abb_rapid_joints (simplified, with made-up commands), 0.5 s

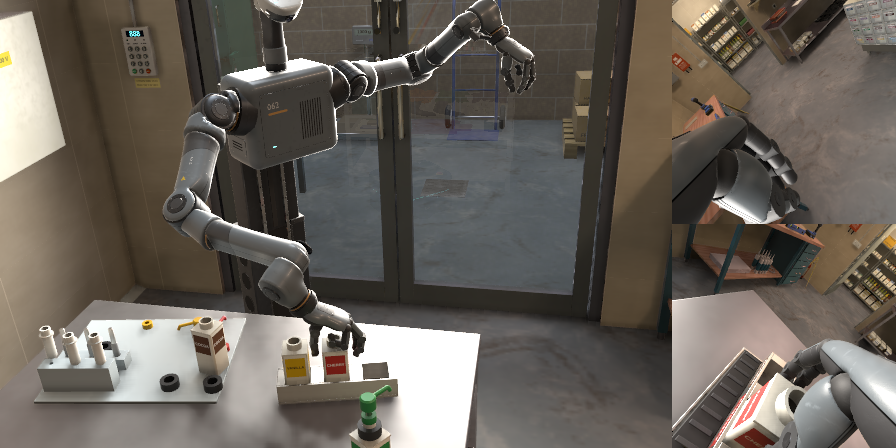R joints 33 44 -32 76 79 -60 -42, 634 -253 989, -1 0 -100, 55 83 -1, 74, tips 16 1 124, 28 91 125, 6 91 125, -13 40 61. L joints -25 81 54 118 74 -91 37, 427 538 1379, 0 0 -100, -90 -44 0, 5, tips 17 -36 124, 24 -57 125, 6 -57 125, -13 -40 67. Torso joints 855. Base. Camera 1709 -929 1906, -75 49 -43, 57 82 -7
T_ROB_R: MoveAbsJ [33.2,44.4,-32.2,76.1,78.5,-59.6,-42.4], v10, fine, tool0;
T_ROB_R: g_MoveTo 73.5;
T_ROB_R: Set_thumb [16.4,0.9,123.9];
T_ROB_R: Set_index [27.6,90.6,125.0];
T_ROB_R: Set_middle [5.6,91.3,125.0];
T_ROB_R: Set_ring [-13.2,40.2,61.5];
T_ROB_L: MoveAbsJ [-25.3,80.7,54.2,118.3,74.0,-90.9,36.7], v10, fine, tool0;
T_ROB_L: g_MoveTo 4.8;
T_ROB_L: Set_thumb [17.1,-36.0,123.6];
T_ROB_L: Set_index [24.4,-57.4,124.9];
T_ROB_L: Set_middle [5.6,-57.3,124.7];
T_ROB_L: Set_ring [-13.1,-40.3,66.7];
Set_torso [854.8];
Set_base [0.0,0.0,0.0];

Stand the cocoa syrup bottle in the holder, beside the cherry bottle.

T_ROB_R: MoveAbsJ [33.0,46.3,-31.1,79.8,78.5,-61.2,-39.7], v50, fine, tool0;
T_ROB_R: g_MoveTo 74.2;
T_ROB_R: Set_thumb [16.4,0.8,123.8];
T_ROB_R: Set_index [27.6,91.6,124.9];
T_ROB_R: Set_middle [5.6,92.4,125.0];
T_ROB_R: Set_ring [-13.2,40.2,65.9];
T_ROB_L: MoveAbsJ [-25.3,80.6,54.2,118.3,74.0,-91.0,36.6], v10, fine, tool0;
T_ROB_L: g_MoveTo 4.9;
T_ROB_L: Set_thumb [17.2,-36.0,123.6];
T_ROB_L: Set_index [24.4,-56.9,124.8];
T_ROB_L: Set_middle [5.6,-57.7,124.9];
T_ROB_L: Set_ring [-13.1,-40.6,67.0];
